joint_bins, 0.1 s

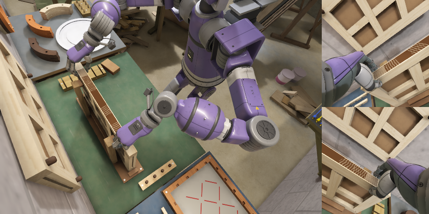R joints 90 34 -71 105 41 -77 57, 562 -55 295, 13 3 -99, 97 18 14, 26, tips 16 25 124, 24 66 125, 8 66 125, -10 43 56. L joints 88 75 -71 122 46 -69 63, 496 309 296, 15 3 -99, -97 -17 -15, 26, tips 17 -25 124, 24 -65 125, 11 -65 125, -10 -44 55. Torso joints 496. Base. Camera 558 517 927, -33 -40 -85, -89 42 15

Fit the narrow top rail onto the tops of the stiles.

128 128 128 129 127 128 128 29 128 128 128 128 128 128 128 128 128 128 128 128 128 128 128 128 128 128 128 30 128 128 128 128 128 128 128 128 128 128 128 128 128 128 128 128
